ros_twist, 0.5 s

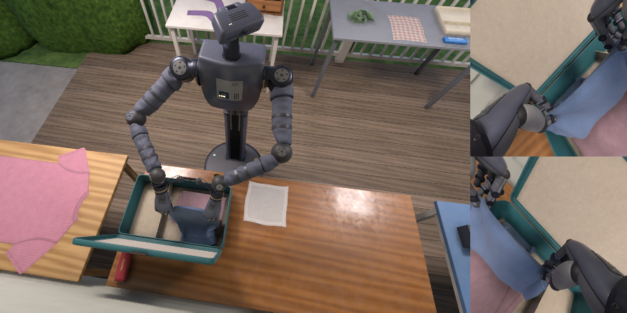R 623 -233 197, 1 1 -100, 96 26 1, 0, tips 16 35 125, 21 51 126, 2 47 125, -12 47 122, -28 49 110. L 620 -25 197, 2 0 -100, -97 23 -2, 0, tips 16 -36 125, 22 -51 126, 6 -51 127, -13 -48 122, -28 -49 109. Base. Camera 894 141 1392, -46 -7 -88, -15 99 0

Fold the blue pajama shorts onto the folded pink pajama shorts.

right_twist: {linear: {x: 0.066, y: 0.001, z: 0.062}, angular: {x: 0.00, y: -0.02, z: 0.01}}
right_gripper: {position: 0.000}
right_thumb: {thumb_x: 0.000, thumb_y: 0.000, thumb_z: 0.000}
right_index: {index_x: 0.000, index_y: 0.000, index_z: 0.000}
right_middle: {middle_x: 0.000, middle_y: 0.000, middle_z: 0.000}
right_ring: {ring_x: 0.000, ring_y: 0.000, ring_z: 0.000}
right_little: {little_x: 0.000, little_y: 0.000, little_z: 0.000}
left_twist: {linear: {x: 0.065, y: 0.001, z: 0.060}, angular: {x: -0.02, y: -0.01, z: 0.00}}
left_gripper: {position: 0.000}
left_thumb: {thumb_x: 0.000, thumb_y: 0.000, thumb_z: 0.000}
left_index: {index_x: 0.000, index_y: 0.000, index_z: 0.000}
left_middle: {middle_x: 0.000, middle_y: 0.000, middle_z: 0.000}
left_ring: {ring_x: 0.000, ring_y: 0.000, ring_z: 0.000}
left_little: {little_x: 0.000, little_y: 0.000, little_z: 0.000}
cmd_vel: {linear: {x: 0.000, y: 0.000}, angular: {z: 0.000}}
